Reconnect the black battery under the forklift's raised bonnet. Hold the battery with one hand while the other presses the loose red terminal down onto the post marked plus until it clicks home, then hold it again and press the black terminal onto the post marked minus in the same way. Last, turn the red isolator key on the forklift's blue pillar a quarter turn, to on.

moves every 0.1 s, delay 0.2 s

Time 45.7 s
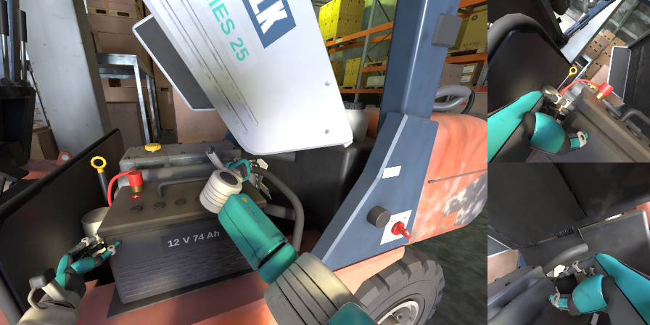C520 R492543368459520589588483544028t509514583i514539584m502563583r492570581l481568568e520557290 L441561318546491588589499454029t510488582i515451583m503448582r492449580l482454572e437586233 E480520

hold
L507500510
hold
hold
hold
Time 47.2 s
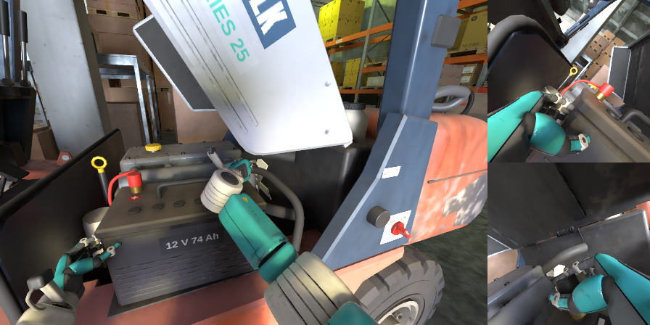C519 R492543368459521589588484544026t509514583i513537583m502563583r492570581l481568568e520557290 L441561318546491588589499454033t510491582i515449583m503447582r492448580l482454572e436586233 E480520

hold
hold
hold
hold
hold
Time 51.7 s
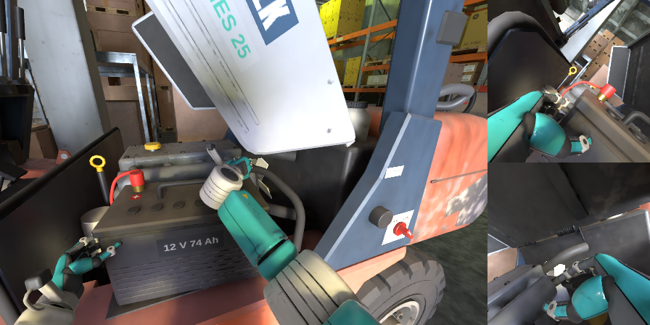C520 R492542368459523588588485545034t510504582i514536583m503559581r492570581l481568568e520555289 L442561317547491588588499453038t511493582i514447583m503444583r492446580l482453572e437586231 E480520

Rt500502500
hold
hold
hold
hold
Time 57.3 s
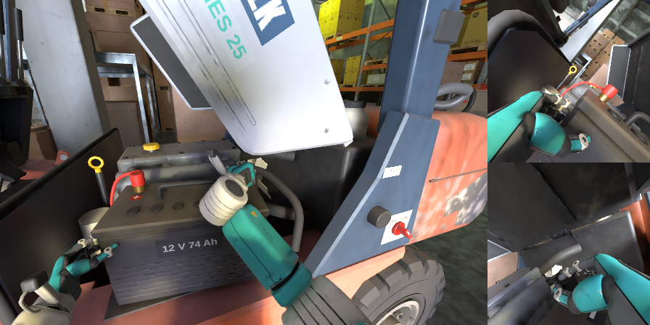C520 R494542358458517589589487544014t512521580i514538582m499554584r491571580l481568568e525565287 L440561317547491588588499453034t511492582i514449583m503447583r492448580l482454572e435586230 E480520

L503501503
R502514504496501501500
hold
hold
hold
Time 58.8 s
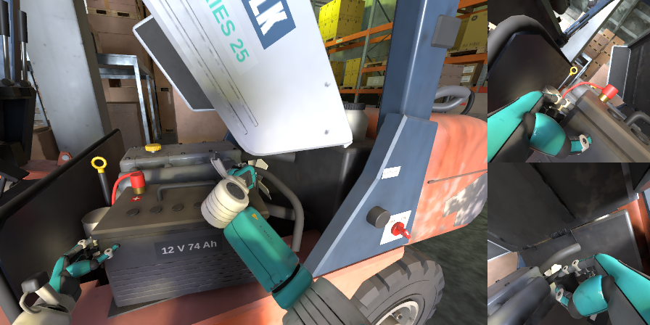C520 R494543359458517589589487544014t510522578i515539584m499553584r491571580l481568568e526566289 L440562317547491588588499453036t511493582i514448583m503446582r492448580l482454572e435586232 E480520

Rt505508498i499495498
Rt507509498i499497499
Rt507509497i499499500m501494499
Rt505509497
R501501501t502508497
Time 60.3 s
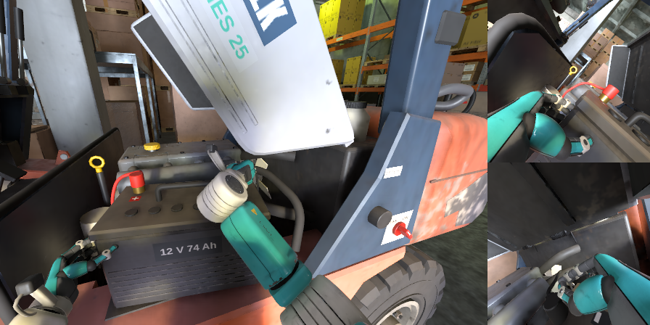C520 R494540356458519589589488544002t509527577i511533582m499545583r491570580l481568568e525565287 L440561316548491587588499452037t511494582i514449583m503447583r492448580l482454572e435585229 E480520

hold
hold
hold
R502501500
hold
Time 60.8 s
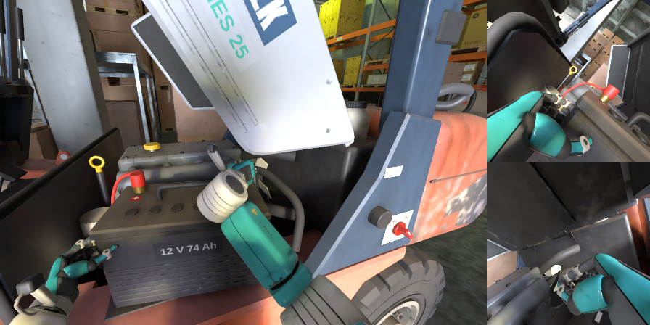C520 R494540356458519589589488544002t512527577i511533582m499545583r492570580l481568568e525565287 L440561316548491587588499452037t511494582i514449583m503447583r492448580l482454572e435585229 E480520

hold
L505500505
hold
Rt499492504i501504501m502504500
Rt498475505i502511501m503515499
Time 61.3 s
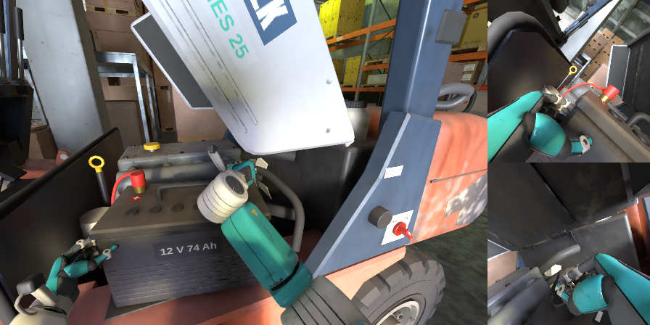C520 R494540356458519589589488544002t512527577i511533582m499545583r492570580l481568568e525565287 L440561316548491587588499452036t511494582i514449583m503447583r492448580l482454572e435585229 E480520

Ri502511501m503514500
Ri501512501
Rt500494500i501515500
Ri501515499
hold
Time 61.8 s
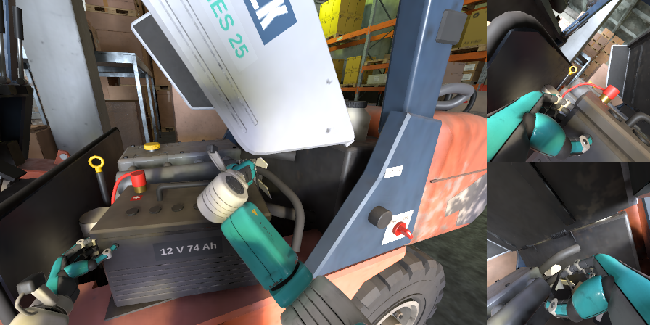C520 R494540356458519589589488544038t510504582i513545584m503559583r492570580l481568568e525565287 L440561316548491587588499452036t511494582i514449583m503447583r492448580l482454572e435585229 E480520

hold
hold
R502499499
hold
hold
hold
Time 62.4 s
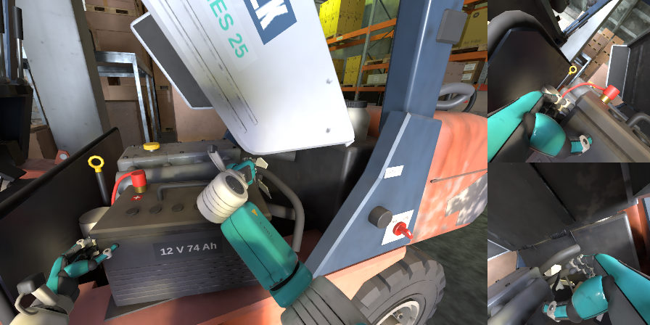C520 R494540356458519589589488544047t510502582i514560583m503560583r492570580l481568568e525565287 L440561316548491587588499452036t511494582i514449583m503447583r492448580l482454572e435585229 E480520

hold
R501502501495501498500
R500503502490502496500
R499505503486503495500 L503500502
R500506503484504494500
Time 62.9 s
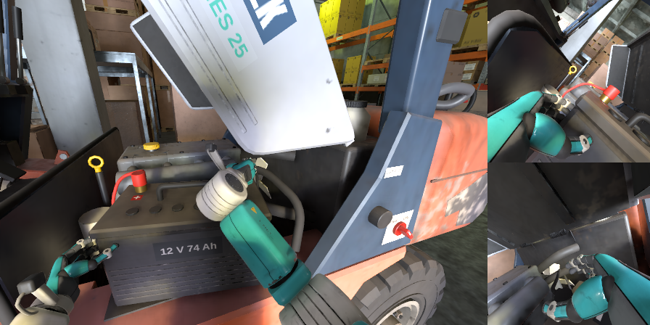C520 R494541356460524588589489544047t510502582i514560583m503560583r492570580l481568568e525564287 L440561316548491587588499452036t511493582i514448583m503447583r492448580l482454572e435585229 E480520

R499507502484504495500 L502500501
R500508502486504495500
R500509501489503496500
R500508501492502497500 L502500500
R501504500
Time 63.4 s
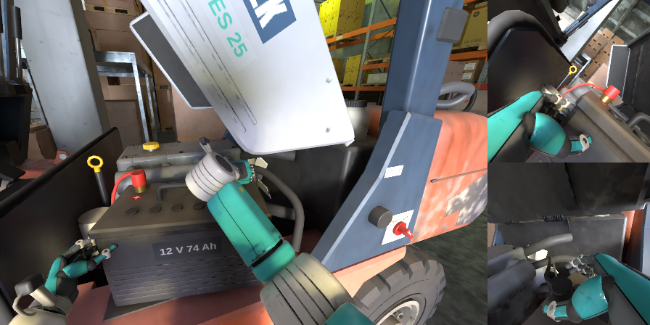C520 R493546358469551581591491540047t510502582i514560583m503560583r492570580l481568568e518556287 L440561316548491588588499452035t511493582i514449583m503447583r492448580l482454572e434585228 E480520

Lt499487499i499508498r500501500
R502499498499500500500
hold
hold
hold
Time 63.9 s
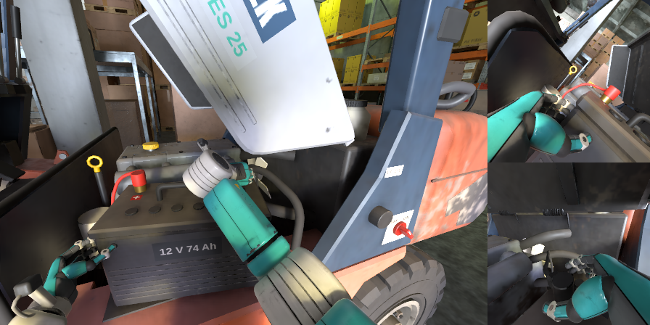C520 R493547358471556578591492540047t510502582i514560583m503560583r492570580l481568568e516554287 L440561315547491588588499452033t511492582i514450583m503448583r492448580l482454572e434585228 E480520

R501500499
Rt500512500i500490500m500490500
Rt500522500i500484500m500484500
Rt500521500i501488501m499486501 Li500506499m500504499r500501500
Ri500488501m500486500
Rt500520497i500489500m500485499
Rt501528492i499488499m501484497
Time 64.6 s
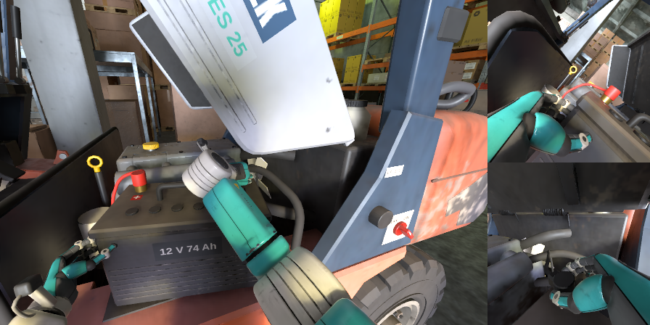C520 R492547358471556578591492540023t510515583i514548584m502549584r492570580l481568568e516553286 L440561315547491588588499452033t511492582i514450583m503448583r492448580l482454572e434585228 E480520

Rt500531490i499484497m501484496
hold
Rt499530490i498483496
hold
hold
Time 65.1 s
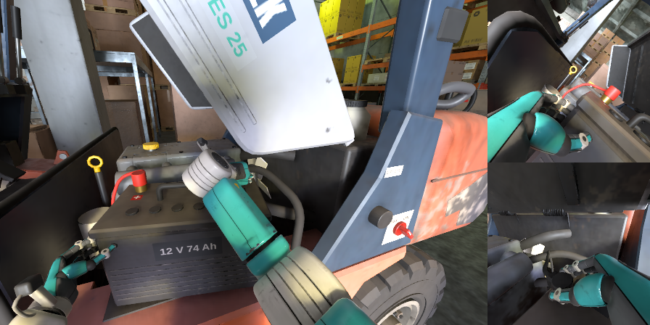C520 R493547358471556578591492540021t510515584i516547585m503546587r492570580l481568568e516553287 L440561315547491588588499452032t511491582i514450583m503448583r492449580l482454572e434585228 E480520

R502496498503500500500
R502491497505500501500
R503485496508501501500 Lt498487498r500501500
R504482494509501501500e505499502
R507484491508502501500
R510487488506502502500
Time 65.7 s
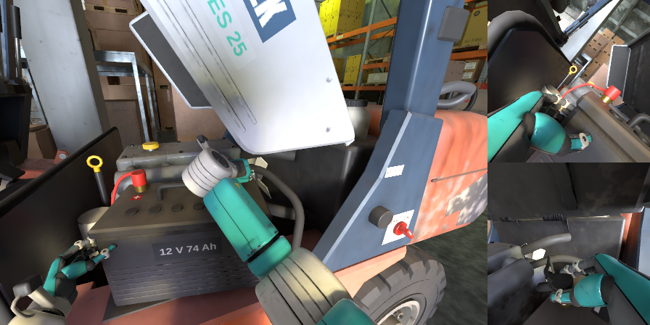C520 R493544357472551582592490538021t508515584i515546585m502546587r492570580l481568568e517554286 L440561315547491588588499452032t512492582i514450583m503448583r492449580l482454572e434585227 E480520

R510492487504502502500
R509495488503502501500
R505496491502502500500t504523492i498486497m502479493
Ri499493498m503476492
Rt501520493i499495499
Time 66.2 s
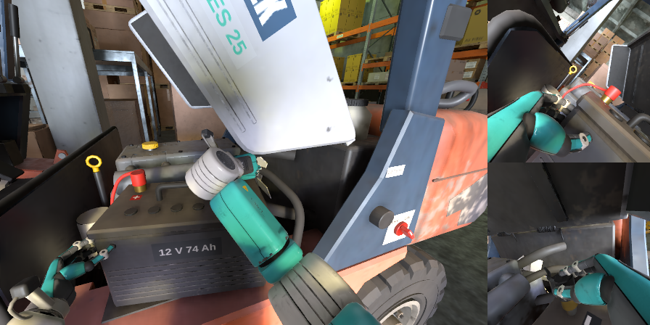C520 R497540354474542587594489533016t509522584i515543585m500552589r492570580l481568568e521557286 L440561314547491588588499452032t512492582i514450583m503448583r492449580l482454572e434585226 E480520

Rt500519493i499496499
Rt499518494i499498500m504477493
R500497495502500498500t498518494i499499500
R499498495504500496500
R498499495506500495500
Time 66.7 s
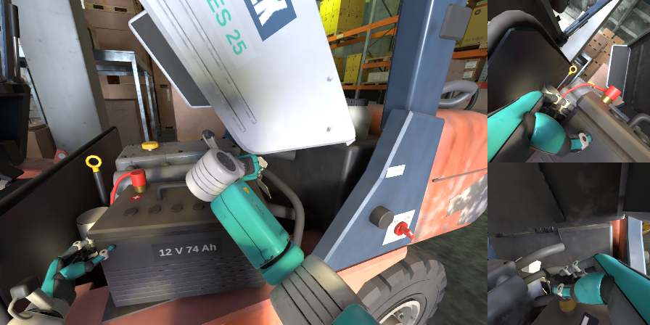C520 R498540353475542587594488532016t510522584i515545585m500553589r492570580l481568568e521557286 L440561314547491588588499452032t511491582i514450583m503448583r492449580l482454572e434585226 E480520

R498500495506500494500
R498501495506500494500
R498501495505500495500
hold
Rt499515495
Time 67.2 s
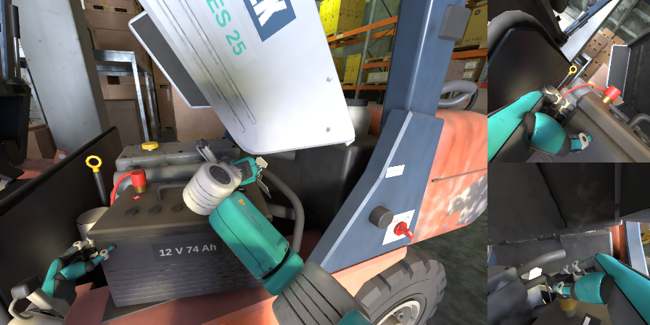C520 R497540353479535591592476530016t512524584i515547585m500553589r492570580l481568568e522560286 L440561314547491588588499452032t511491582i514450583m503448582r492449580l482454572e434585226 E480520

Rt498514495
Rt496514495i498495499
Rt496500499i500505500m502491499
Rt494484500i500502500m499516499
Rt494472497i499506500m500522496
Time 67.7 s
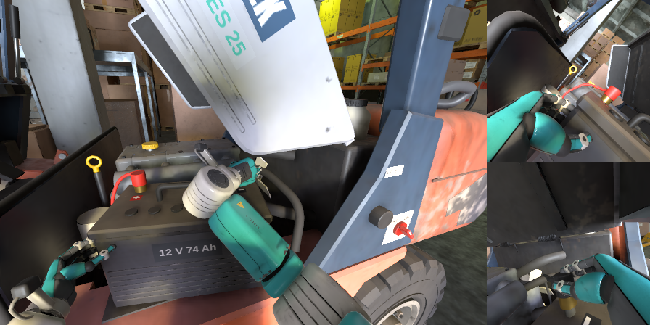C520 R497541353480534592592474530016t513525584i516548585m500554589r492570580l481568568e522560286 L440561315547491588588499452032t511492582i514450583m503448582r492449580l482454572e434585227 E480520

Rt498479498i496516498m504511496
Rt501489498i495519495m502509495
Rt502500500i499511498m501500498 Lt498487498i500504500m500502500r500501500
Rt502503500i501505498m500498498 L501500501
Rt501504501i502502500
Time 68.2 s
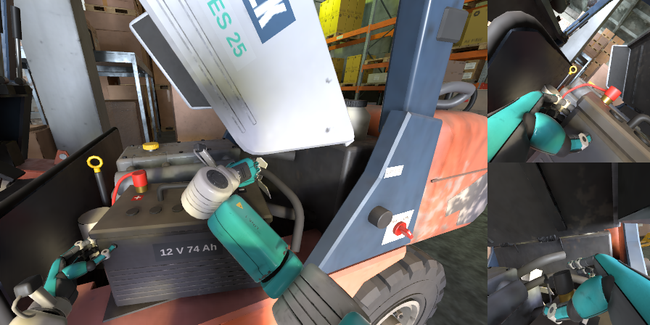C520 R496540353480534592592474530058t509501582i512565583m502572585r492570580l481568568e522560287 L440561315547491588588499452032t511492582i514451583m503449582r492449580l482454572e434586228 E480520

Rt500503500i501501500
hold
Rm500500499
hold
hold
hold
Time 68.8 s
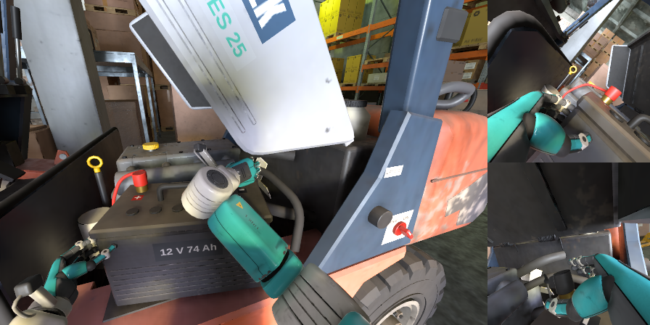C520 R496541353480534592592474530053t510506582i514568583m502568583r492570580l481568568e522560287 L440561315547491588588499452032t511492582i514450583m503449583r492449580l482454572e434586228 E480520

hold
R501499498
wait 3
R504499491500500503500
R505498482499500506500
R501499475499501507500
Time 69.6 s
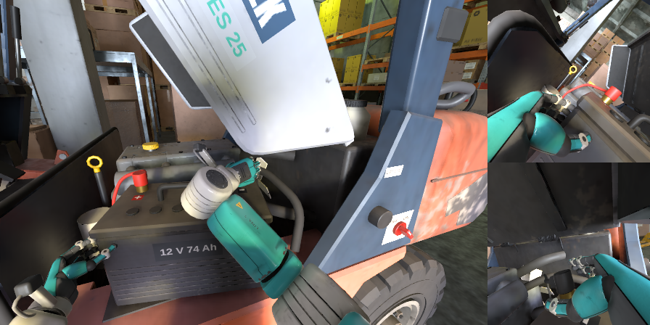C520 R496540352480534592592475530053t510506582i514568583m502568583r492570580l481568568e522560287 L440561315547491588588499452032t511491582i514450583m503449583r492449580l482454572e434586228 E480520

R496500472499501506500
R492503474499500505500
R489506479499500504500
R489508488e494503497
R492509496
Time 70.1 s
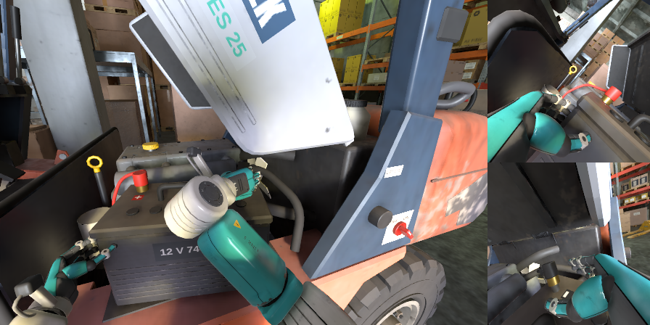C520 R494541340477534591594485530053t510506582i514568583m502568583r492570580l481568568e521566285 L440561315547491588588499452032t511491582i514450583m503449583r492449580l482454572e434586228 E480520

R496505499 Li500505499r500501500
hold
hold
Lr500502500
R502500500
R501500503
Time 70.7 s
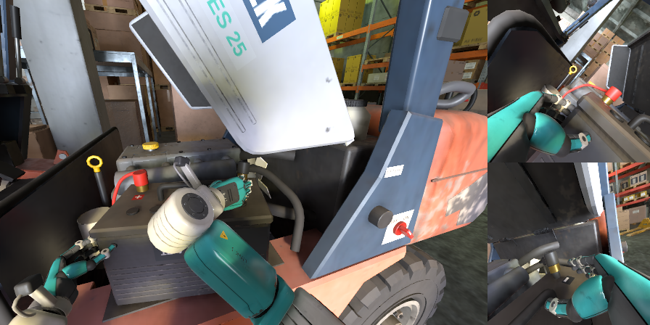C520 R491544338476534591595486529053t510506582i514568583m502568583r492570580l481568568e519567283 L440561315547491588588499452031t511491582i514451583m503449583r492450580l482454572e434585228 E480520

R501500506 L502500501
R500499508 L503500502
R500500511t501500500 L504500503
R499502515t504502500 L505500505
R499504518t508504501 L506500507
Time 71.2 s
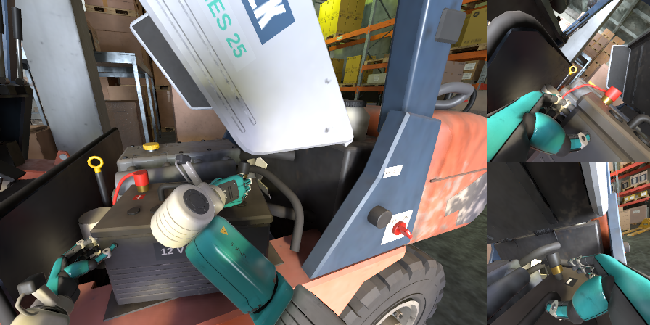C520 R490543340476533591594486530054t507504582i514568583m502568583r492570580l481568568e519566285 L440561316547491588588499453031t510490582i514450583m503448583r492450581l482454572e435586229 E480520

R499506522t513506500 L506501509t500490498i500507499m500505499
R499508526t520507500 L507501511
R500504507499500500500t524507500 L500503506499500500500
R500505505 L500503506t501490499i500507499m500505499r501502499
Lm500503500r500502500
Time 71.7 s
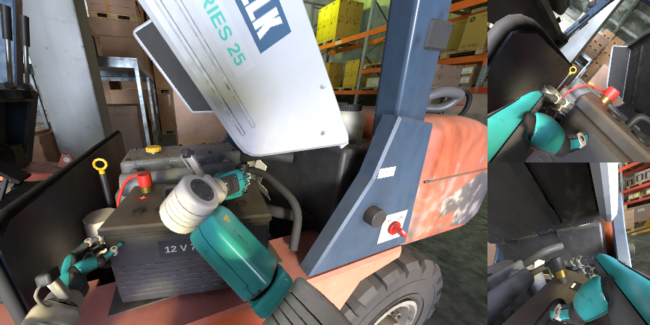C519 R490542346473534590593487533056t503503581i514568583m502568583r492570580l481568568e518564289 L441562320547491588588499453031t510489582i514449583m502447583r491448581l481453572e436586235 E480520

R501497496 L503498501
hold
R502498495 L503498502
R504496488501500501500 Lt499485498i499504499m500503499r500502499
R507496479503499502500 L503499502
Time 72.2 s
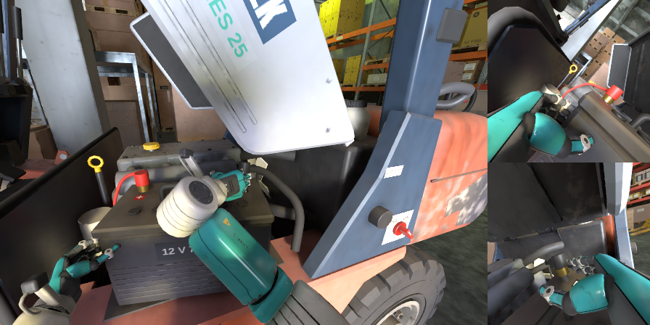C520 R490542343474534590594487532049t525510581i514568583m502568583r492570580l481568568e519565285 L441562316547492588588498452034t512494582i514452582m502450583r491450581l482454572e435586229 E480520

R512499466506496504500
R516504456509494507500e521526491
R519508451509493509500e524528488
R520512453507492509500e522529483
R517521462506492508500e519533474
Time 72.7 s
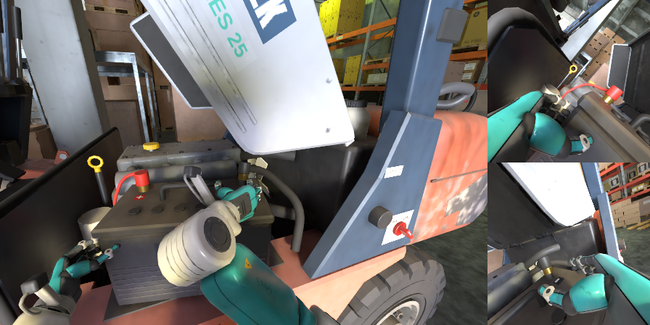C520 R495543327466523591592491537048t525510581i514568583m502568583r492570580l481568568e525573282 L441562316547492588588499453033t512494582i513451582m502449582r491451580l482454572e435586229 E480520

R513529475505494507500e519536465
R509535489503495506500e520530464 Lt500486499i500506499r500501500
R505535500502496504500e522519473
R501525507501498502500
R500514509
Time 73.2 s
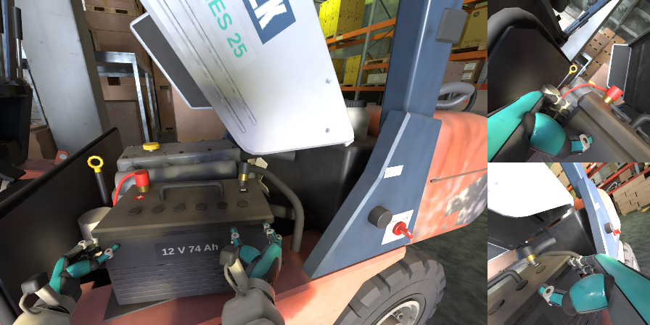C520 R501556313453509588588499548048t525510581i514568583m502568583r492570580l481568568e536590268 L441562316547492588588499453033t512493582i513451582m502449582r491450580l482454572e435586229 E480520

R500506506
hold
R501500500500500501500
hold
hold
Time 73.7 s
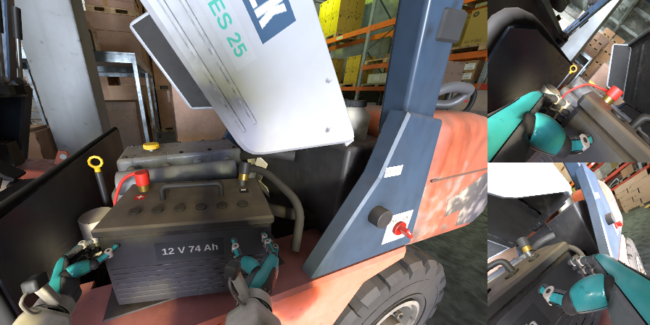C520 R501562316452508587587500549048t525510581i514568583m502568583r492570580l481568568e541592264 L441562316547492588588499453033t512493582i514451582m502450582r491450580l482454572e435586229 E480520

R501499501
R501499504
R500499506
R500499507
R500500509m501500501 L503499502
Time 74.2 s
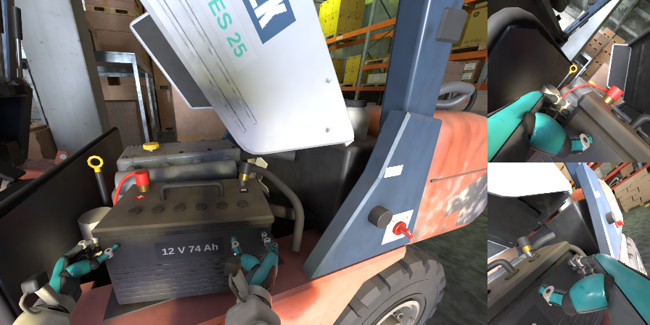C520 R501562317452508587587500548048t525510581i514568583m502568582r492570580l481568568e540592264 L441562316547492588588499453033t512493582i514451582m502450582r491450580l482454572e435586229 E480520

R500500511500498500500
R500501513 L504500504t502488498
R500501515500497499500
R499501517500496499500 L504500505
R499501518 L504500506
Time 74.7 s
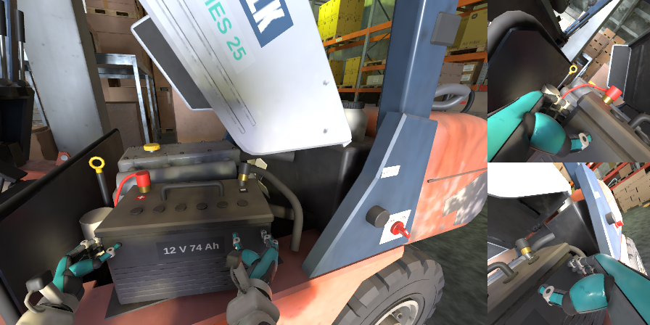C520 R501561320453508588588500548047t525510581i512566583m501566582r492570580l481568568e540591267 L441562317547492588588499453031t512491582i513451582m502449582r491450580l482454572e436586231 E480520

R498502520500495500500 L504500506
R498502521 L505501506
R500502503499500500500 L500501504
hold
Lt499485499i500503500m500501500r501501500
